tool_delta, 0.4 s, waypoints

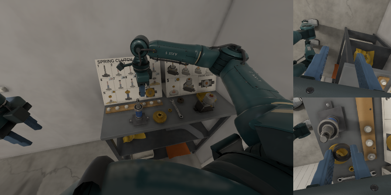R -24 310 378, -1 100 0, -21 -1 98, 28. L -381 309 154, 0 100 -1, -20 1 98, 46. Base. Camera 504, 0 68 73, 100 0 0

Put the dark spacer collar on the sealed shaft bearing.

R525473500500500500487 B500500500
